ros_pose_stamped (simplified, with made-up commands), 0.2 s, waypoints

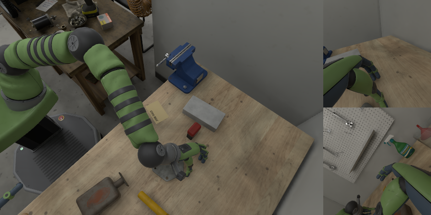R 601 19 224, 31 95 -2, 95 -31 -2, 118, tips 15 -28 141, 23 110 144, 6 110 144. L 837 438 22, 38 -1 -92, -9 -100 -2, 64, tips 15 -2 145, 23 -80 144, 6 -81 145. Camera 839 259 748, -32 34 -88, 73 68 0
right_pose: {position: {x: 0.6013, y: 0.0185, z: 0.2239}, orientation: {x: -0.581, y: -0.413, z: -0.563, w: 0.418}}
right_gripper: {position: 0.1181}
right_thumb: {thumb_x: 0.0151, thumb_y: -0.0277, thumb_z: 0.1408}
right_index: {index_x: 0.0232, index_y: 0.1102, index_z: 0.1438}
right_middle: {middle_x: 0.0062, middle_y: 0.1104, middle_z: 0.1438}
left_pose: {position: {x: 0.8369, y: 0.4382, z: 0.0221}, orientation: {x: -0.980, y: 0.047, z: -0.194, w: 0.003}}
left_gripper: {position: 0.0639}
left_thumb: {thumb_x: 0.0146, thumb_y: -0.0016, thumb_z: 0.1451}
left_index: {index_x: 0.0230, index_y: -0.0798, index_z: 0.1441}
left_middle: {middle_x: 0.0056, middle_y: -0.0812, middle_z: 0.1447}

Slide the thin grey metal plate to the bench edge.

right_pose: {position: {x: 0.6007, y: 0.0181, z: 0.2241}, orientation: {x: -0.581, y: -0.413, z: -0.564, w: 0.418}}
left_pose: {position: {x: 0.8208, y: 0.3893, z: 0.0321}, orientation: {x: -0.978, y: 0.092, z: -0.188, w: -0.009}}
left_gripper: {position: 0.0637}
left_thumb: {thumb_x: 0.0144, thumb_y: -0.0016, thumb_z: 0.1451}
left_index: {index_x: 0.0231, index_y: -0.0796, index_z: 0.1441}
left_middle: {middle_x: 0.0056, middle_y: -0.0802, middle_z: 0.1437}
